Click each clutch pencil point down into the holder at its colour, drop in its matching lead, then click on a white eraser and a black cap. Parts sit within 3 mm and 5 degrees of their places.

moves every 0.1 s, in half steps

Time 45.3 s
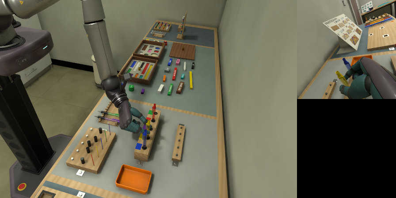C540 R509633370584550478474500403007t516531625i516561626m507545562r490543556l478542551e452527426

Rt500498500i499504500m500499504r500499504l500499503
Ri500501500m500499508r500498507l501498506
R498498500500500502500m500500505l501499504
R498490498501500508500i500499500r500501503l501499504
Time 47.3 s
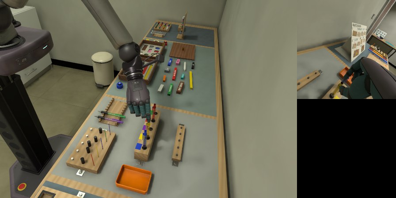C540 R508618371522596483510481402008t516530625i515564626m506544574r490540566l478539560e440503421

R498496500
hold
hold
R501506510
R502514520
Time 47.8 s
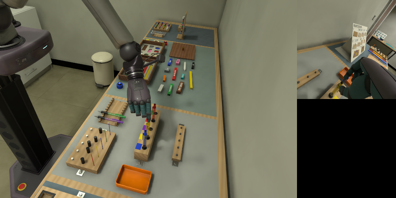C540 R508618372520596483511481403008t516530625i515564626m506544574r490540566l478539560e440503421

R502524522
R498528514
R495530506
R494536503
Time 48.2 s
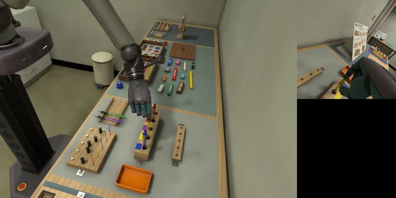C540 R509620374521596482511479403009t516530625i515565626m506544574r490540566l478539560e442505422

R496536504i500498499
R496536504i500497499
hold
Ri500496500
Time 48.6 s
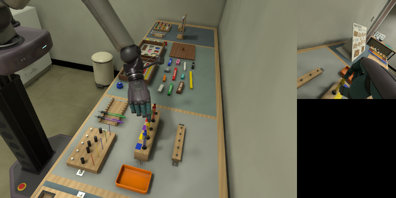C540 R509621374522596480511477403009t516530625i515566625m506544574r490540566l478539560e443507423

Ri500495500
R496530504
R496512502i500494500
R494494501508502503500
R483480506511510505500
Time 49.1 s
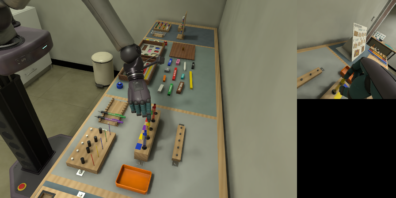C540 R509620374521596481511479403009t516530625i515565626m506544574r490540566l478539560e442506423

R470470513515520508500i500493499
R455472521519530510500
R447484524521534512500i500501500e482478478
R445498528523536515500i499504500e488488479
